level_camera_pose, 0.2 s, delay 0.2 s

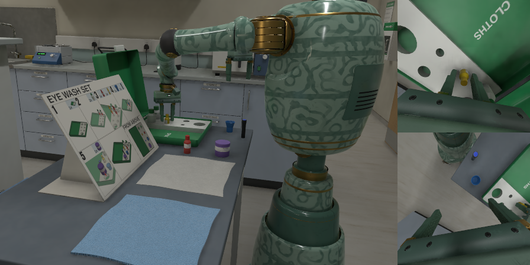R 182 197 1467, 0 100 0, -79 0 -61, 110. L -126 379 1417, 0 100 -1, -95 0 -31, 34. Base. Camera 1249, 1 30 96, 100 -3 0
R546549617500600500421500439110 L468595604500600499405500469034 B500500500

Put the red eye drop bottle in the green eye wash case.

L470582599499600501403499477036
